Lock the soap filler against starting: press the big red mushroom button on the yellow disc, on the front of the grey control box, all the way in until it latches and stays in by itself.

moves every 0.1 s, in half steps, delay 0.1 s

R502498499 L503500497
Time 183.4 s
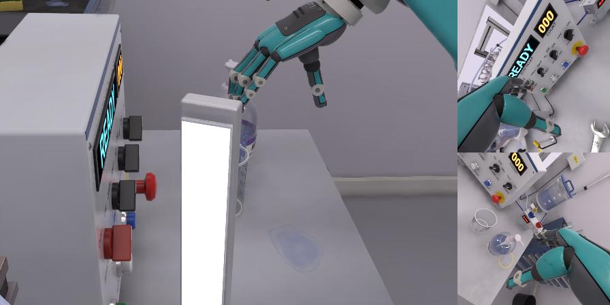C529 R525543441500600500400500490064t510492581i514569582m503570583r492570580l481569568e578539468 L514549362500600500599500510063t510508581i514431582m503430583r492430580l481431568e561534323

Lt505498501i500498499m500499500
Lt524483500i501494497m500494499r500498499
R505500497 L504498499t538462491i502484491m500485497r499491497l498497498
Lt533446478i503480486m500474489r498481490l496494496
Lt507442469i503482486m500477486r497482489l494489491
Lt488458476r498489492l494490490
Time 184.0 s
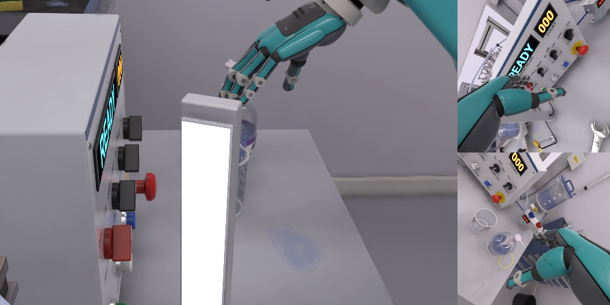C529 R526543441500600500400500490064t510492581i514569582m503570583r492570580l481569568e578539468 L514549362500600500599500510049t549474574i516416574m503413579r491420576l480429566e561534323

Lt486480489i501497496m500495495r499494494l497496496
Lt491494498i500501501m501500500r499495495
Lt496502504i501506506m500518512r500504503l499500499
Lt494507509i501510509m500555511r502538514l501517509
Lt490511510i501516512m500569484r504565496l507545504
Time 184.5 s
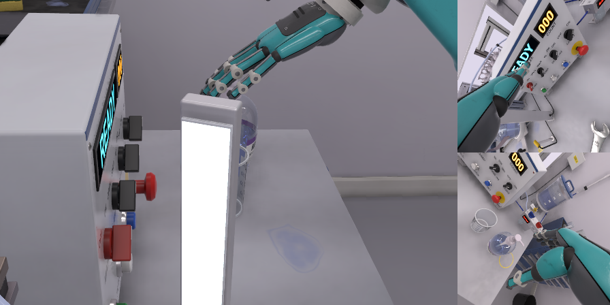C529 R526543441500600500400500490064t510492581i514569582m503570583r492570580l481569568e578539468 L514548362500600500599500510019t539433551i518407566m503401570r488406566l475421559e561533323

Lt486510507i501514509m501550461r504558468l511552482
Lt488507503i500510505r502529460l508533467
Lt494505502i500505502r500505476l505510475
Lt498503501m500500495r501499493
Li500501500r500500498l501499497
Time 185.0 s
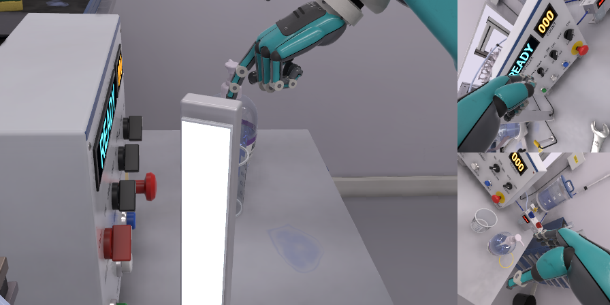C529 R526543441500600500400500490064t510492581i514569582m503570583r492570580l481569568e578539468 L514548362500600500599500510000t522446562i519427580m504474544r493476541l485476540e561533323

R502504499e493510496 L502506499r500500499l500499498e496516507
R502520499e489530493 L502520499t500501500e493546513
R502536499e489546493 L502538499l500500499e492570516
R503544497e493548496 L503544497e492574516
R503542497e491550496 L503544497e491572518
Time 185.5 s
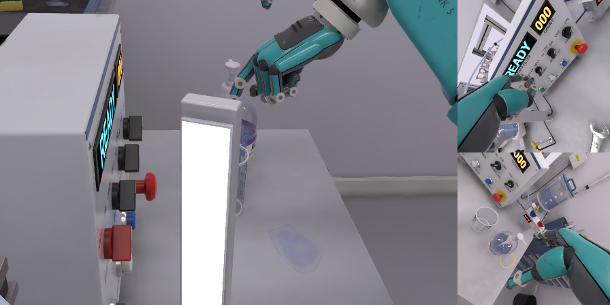C529 R525547441500600500400500490064t510492581i514569582m503570583r492570580l481569568e577544467 L514553362500600500600500510000t522448562i519428580m503474542r493475539l485475536e560541325

R505534497e484550492 L504534499e490566522
Re482538491 L504516499e492548523
Le496524516
L505498497
R504500499
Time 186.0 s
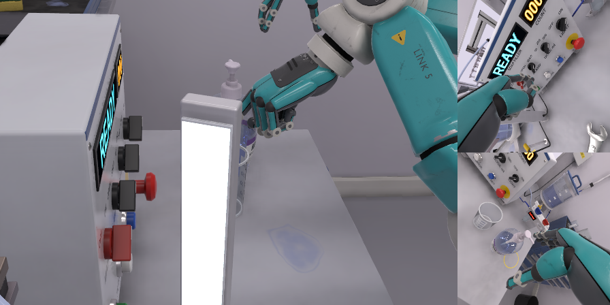C529 R525554441500600500400500490064t510492581i514569582m503570583r492570580l481569568e575554466 L514560362500600500600500510000t522449563i519428580m503474542r493475539l485475536e558555329

hold
hold
L496514509495506511500
L491530518488514522500
L490540524485518527500
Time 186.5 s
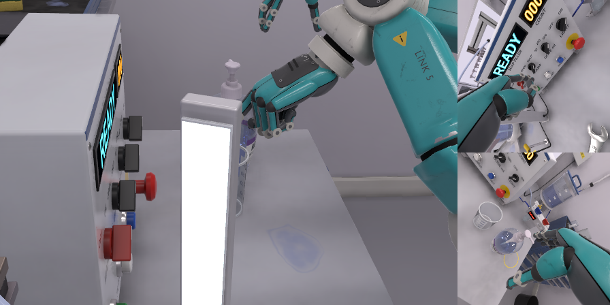C529 R525554441500600500400500490064t510492581i514569582m503570583r492570580l481569568e576553466 L513561363498600499600503509000t522449563i519428580m503474542r493475539l485475536e558556329

L491540527483518527500
L489542526483520527500
L489542526485520527500
L489544526485518527500
L490546531485518527500
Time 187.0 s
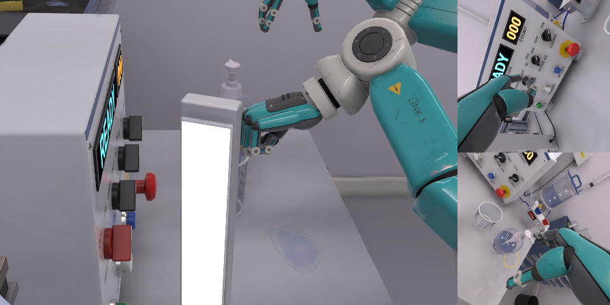C529 R525554441500600500400500490064t510492581i514569582m503570583r492570580l481569568e576553466 L509571370473595487596526490000t522449563i519428580m503474542r493475539l486475536e560564329

L490548532484520529500
L488550532484520529500
L488552532485520527500
L485554535485518527500
L480560538485518527500
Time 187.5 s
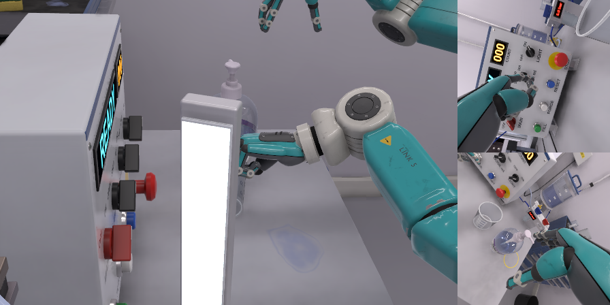C529 R525554441500600500400500490064t510492581i514569582m503570583r492570580l481569568e576553466 L505584378448583480584545469000t522449563i519428580m503474542r493475539l485475536e562571331

L474562539485518527500
L468558535486516523500
L464548528489512518500
L464532520493508511500
L464516512496506507500e491482543
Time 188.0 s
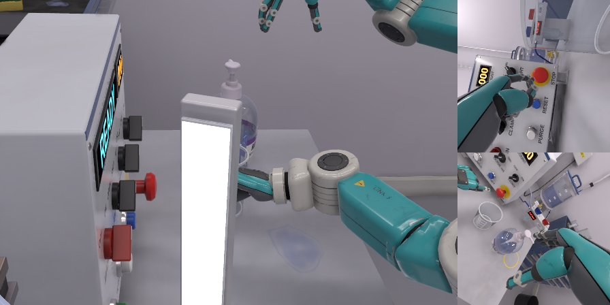C529 R525554441500600500400500490064t510492581i514569582m503570583r492570580l481569568e576553466 L496599388429567479567556451000t522449563i519428580m503474542r493475539l486475536e564577342

L470504503e487476536
L474498496e490478531
L479496495
L481496495
L483498496
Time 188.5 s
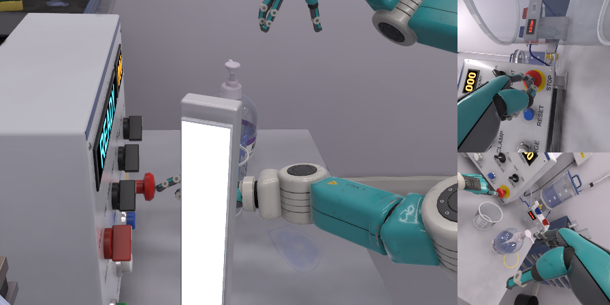C529 R526554441500600500400500490064t510492581i514569582m503570583r492570580l481569568e576553466 L488601389426564480564557448000t522449563i519428580m503474542r493475539l486475536e562573350

L487498495
hold
Li499494499
hold
R497500497 Li499492498
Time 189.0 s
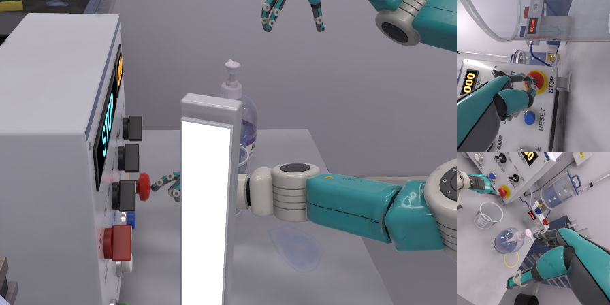C529 R526554441500600500400500490064t510492581i514569582m503570583r492570580l481569568e575554466 L486600390425564481562558448000t522449563i520433581m503474542r493475539l486475536e562572354

Li498493498
L500504494i498492498
L518504494i498491497
L541500492i497492497
L565492488i498495498
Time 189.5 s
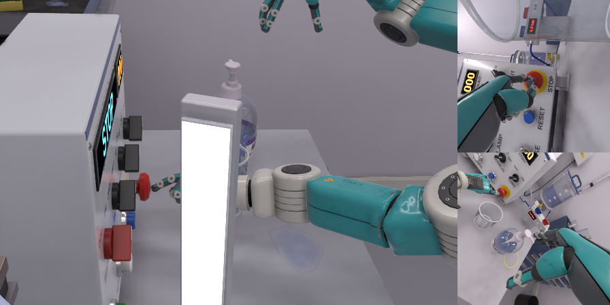C529 R525554441500600500400500490064t510492581i514569582m503570583r492570580l481569568e575554466 L487601390425564481563558448000t522449563i519428581m503474542r493475539l486475536e562573351

L581486483i500501500
R509496498 L582484479i501503501
L571486479e510508453
L556488483e507502465
R502500499 L538492489
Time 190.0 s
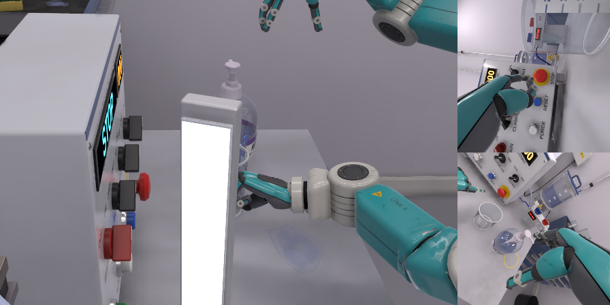C529 R526554441500600500400500490064t510492581i514569582m503570583r492570580l481569568e575553466 L502599386426564480564557449000t522449563i518427580m503474542r493475539l486475536e565577335

hold
L507498496
hold
hold
hold
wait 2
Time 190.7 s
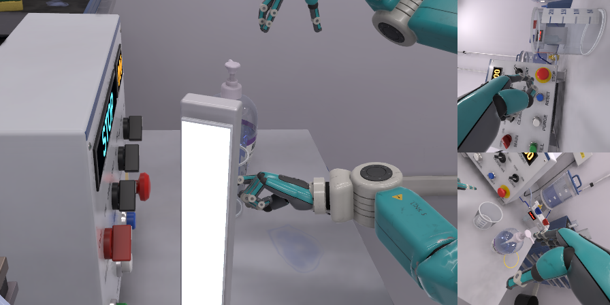C529 R525554441500600500400500490064t510492581i514569582m503570583r492570580l481569568e575554466 L509598385426564480564557449000t522449563i518427580m503474542r493475539l485475536e566578332

L505498497
hold
hold
L502498499
hold
hold
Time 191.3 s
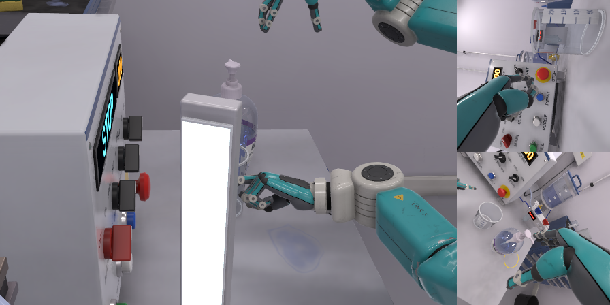C529 R525554441500600500400500490064t510492581i514569582m503570583r492570580l481569568e575554466 L509597384426565480564557449000t522449563i518427580m503474542r493475539l486475536e566578332

hold
hold
hold
hold
hold
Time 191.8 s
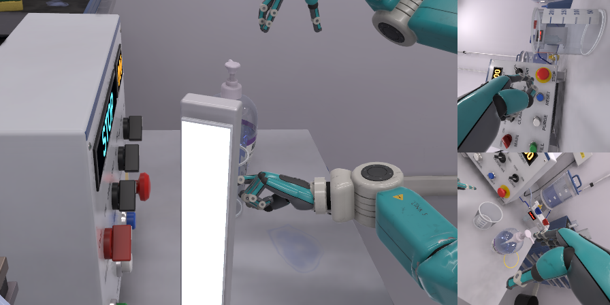C529 R525554441500600500400500490064t510492581i514569582m503570583r492570580l481569568e575554466 L509597384426564480564557449000t522449563i518427580m503474542r493475539l486475536e566578332

done
